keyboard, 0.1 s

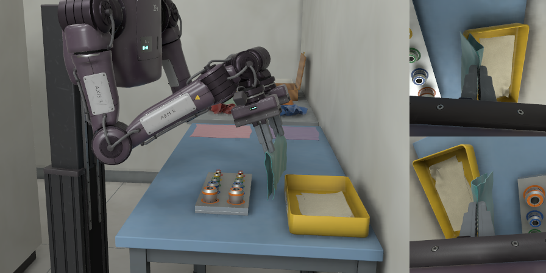R 157 312 1190, 32 94 -10, -91 34 26, 2. L 206 311 1363, 33 94 -10, 90 -34 -26, 2. Base. Camera 493, 0 23 97, 100 0 0

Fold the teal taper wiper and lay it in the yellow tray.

R> s1 x2 L> s1 x2
